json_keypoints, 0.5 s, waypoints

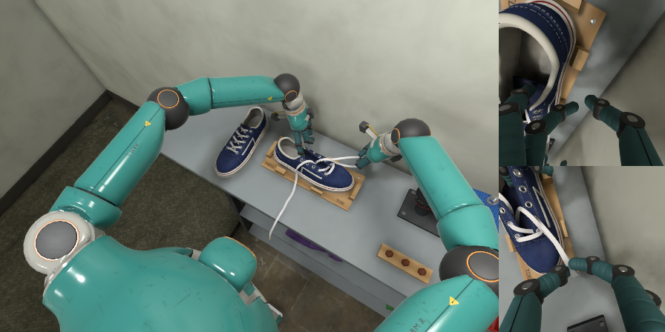R 612 -132 894, 17 26 -95, 97 -23 11, 15, tips 0 -17 145, 12 -8 133, -12 37 146. L 612 47 865, 13 -29 -95, 94 34 2, 37, tips 0 12 146, 12 -71 148, -12 -12 147. Base. Camera 144 -131 1693, 31 31 -90, 54 -84 -10
{"right": {"points": [591.6, -163.7, 1008.4, 595.0, -128.2, 892.6, 628.5, -136.1, 896.3], "thumb": [0.0, -17.0, 145.5], "index": [11.5, -8.1, 133.4], "middle": [-11.5, 37.4, 146.5]}, "left": {"points": [596.5, 81.4, 978.4, 638.7, 56.5, 865.2, 585.5, 37.1, 863.8], "thumb": [0.0, 12.5, 145.6], "index": [11.5, -71.1, 147.6], "middle": [-11.5, -11.5, 146.6]}, "base": [0.0, 0.0, 0.000]}

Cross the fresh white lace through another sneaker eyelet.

{"right": {"points": [576.0, -143.2, 1026.4, 581.0, -110.6, 909.8, 613.6, -118.3, 913.9], "thumb": [0.0, -15.9, 145.1], "index": [11.5, -8.4, 133.2], "middle": [-11.5, 38.0, 146.5]}, "left": {"points": [596.4, 81.3, 978.3, 639.7, 56.8, 865.3, 584.7, 36.7, 863.7], "thumb": [0.0, 12.4, 145.7], "index": [11.5, -75.2, 144.9], "middle": [-11.5, -11.6, 146.5]}}
